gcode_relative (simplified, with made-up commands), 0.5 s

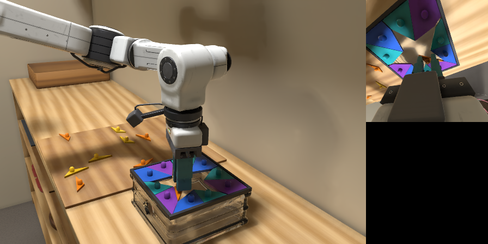R 711 -296 103, 0 0 -100, -33 -94 0, 22. Base. Camera 422 -757 440, 49 79 -37, 85 -52 2

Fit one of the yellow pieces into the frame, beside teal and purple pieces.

G91 G1 X0.7 Y8.7 Z15.0 A0.0 B0.0 C0.5 S21.8
